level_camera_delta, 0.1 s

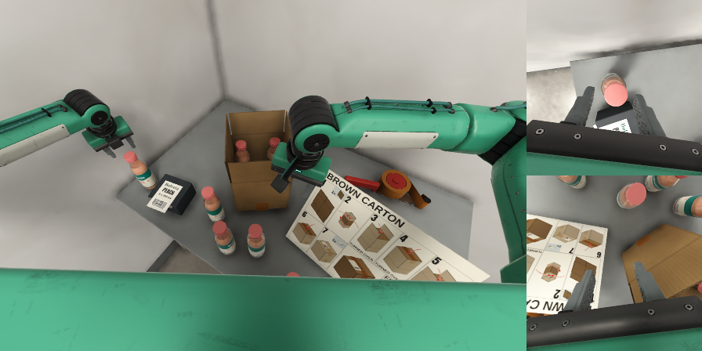R 75 463 283, -3 100 3, -92 -4 39, 55. L -466 558 489, -17 96 21, 76 -1 65, 55. Base. Head 2 55. Camera 782, 0 82 57, 100 0 0

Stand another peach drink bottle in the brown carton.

R502549500511493491500 L499501501500500500501 B500500500 E501500
